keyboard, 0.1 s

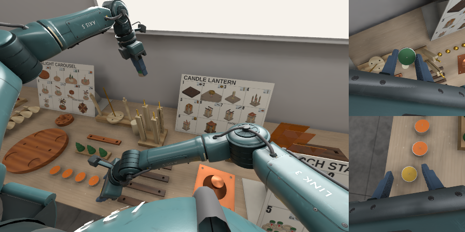R -251 501 171, -64 77 -4, -6 0 100, 62. L -143 237 556, 19 97 17, 68 -1 -73, 36. Base. Head 12 42. Camera 547, 0 67 74, 100 0 0

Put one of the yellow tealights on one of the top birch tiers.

R> f7 L> x11
